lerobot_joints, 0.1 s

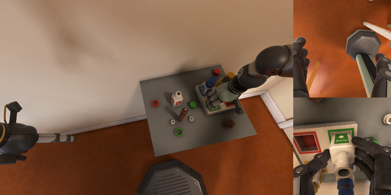R joints 110 53 -122 117 -67 1 60, 480 -277 90, 8 3 -100, -2 100 3, 40, tips 0 -28 145, 23 26 146, 0 29 147, -23 25 146. L joints -10 132 15 123 -65 34 -130, 411 380 278, 0 0 -100, 0 -100 0, 126, tips 0 76 145, 23 -74 147, 0 -74 147, -23 -74 147. Torso joints 693. Base. Camera 295 65 707, 41 -4 -91, -22 -97 -6
{"right_j1.pos": 110.2, "right_j2.pos": 53.5, "right_j3.pos": -122.1, "right_j4.pos": 116.7, "right_j5.pos": -67.0, "right_j6.pos": 0.7, "right_j7.pos": 59.7, "right_grip.pos": 31, "right_thumb_x.pos": 0.0, "right_thumb_y.pos": -28.5, "right_thumb_z.pos": 144.8, "right_index_x.pos": 23.0, "right_index_y.pos": 26.0, "right_index_z.pos": 146.2, "right_middle_x.pos": 0.0, "right_middle_y.pos": 28.9, "right_middle_z.pos": 147.0, "right_ring_x.pos": -23.0, "right_ring_y.pos": 24.6, "right_ring_z.pos": 146.1, "left_j1.pos": -10.0, "left_j2.pos": 131.7, "left_j3.pos": 14.6, "left_j4.pos": 123.3, "left_j5.pos": -65.3, "left_j6.pos": 33.9, "left_j7.pos": -129.8, "left_grip.pos": 100, "left_thumb_x.pos": 0.0, "left_thumb_y.pos": 75.7, "left_thumb_z.pos": 144.9, "left_index_x.pos": 23.0, "left_index_y.pos": -74.1, "left_index_z.pos": 146.5, "left_middle_x.pos": 0.0, "left_middle_y.pos": -74.1, "left_middle_z.pos": 146.5, "left_ring_x.pos": -23.0, "left_ring_y.pos": -74.1, "left_ring_z.pos": 146.5, "t1.pos": 692.5, "forward.pos": 0.0, "left.pos": 0.0, "turn_left.pos": 0.0}

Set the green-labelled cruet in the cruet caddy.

{"right_j1.pos": 110.1, "right_j2.pos": 53.4, "right_j3.pos": -122.1, "right_j4.pos": 116.7, "right_j5.pos": -67.0, "right_j6.pos": 0.7, "right_j7.pos": 60.2, "right_grip.pos": 20, "right_thumb_x.pos": 0.0, "right_thumb_y.pos": -22.5, "right_thumb_z.pos": 143.8, "right_index_x.pos": 23.0, "right_index_y.pos": 22.3, "right_index_z.pos": 145.3, "right_middle_x.pos": 0.0, "right_middle_y.pos": 23.9, "right_middle_z.pos": 146.1, "right_ring_x.pos": -23.0, "right_ring_y.pos": 21.9, "right_ring_z.pos": 145.3, "left_j1.pos": -10.0, "left_j2.pos": 131.8, "left_j3.pos": 14.6, "left_j4.pos": 123.3, "left_j5.pos": -65.3, "left_j6.pos": 33.9, "left_j7.pos": -129.8, "left_grip.pos": 100, "left_thumb_x.pos": 0.0, "left_thumb_y.pos": 75.7, "left_thumb_z.pos": 144.9, "left_index_x.pos": 23.0, "left_index_y.pos": -74.1, "left_index_z.pos": 146.5, "left_middle_x.pos": 0.0, "left_middle_y.pos": -74.1, "left_middle_z.pos": 146.5, "left_ring_x.pos": -23.0, "left_ring_y.pos": -74.1, "left_ring_z.pos": 146.5, "t1.pos": 692.4, "forward.pos": 0.0, "left.pos": -0.1, "turn_left.pos": 0.0}
